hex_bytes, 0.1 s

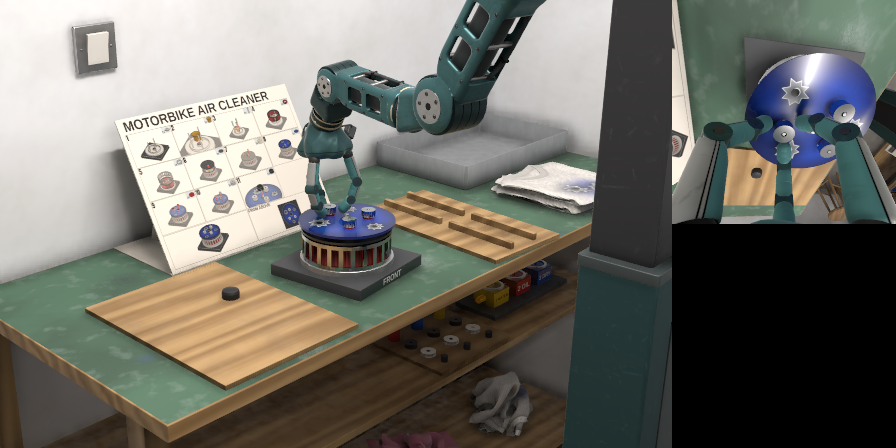R -14 621 1725, 6 99 -10, 50 -12 -86, 32, tips 0 -24 152, 21 12 152, -21 12 152. Base. Camera 1541, 0 36 93, 100 0 0

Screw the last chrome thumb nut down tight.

80880580E8037FD82CCC180081680B7E27F37FE8197F080A800800800
